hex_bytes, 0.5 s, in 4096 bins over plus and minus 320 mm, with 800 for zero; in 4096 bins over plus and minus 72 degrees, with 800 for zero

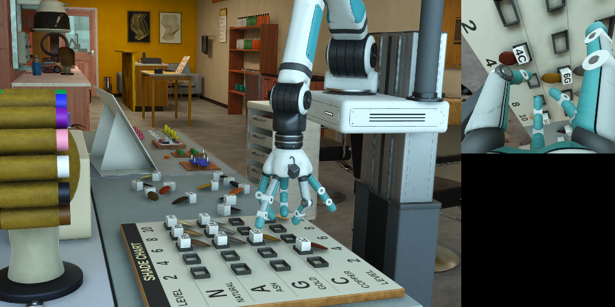R 128 352 1188, 0 100 0, -60 0 80, 44, tips 0 -30 146, 103 -33 137, 17 24 146, -18 24 146, -106 -35 135. Base. Camera 433, 0 18 98, 100 -2 0

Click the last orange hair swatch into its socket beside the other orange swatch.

789B317EB8017FE7E2B5C8008008008207F57E58008008008008008067EF8007F0800800800
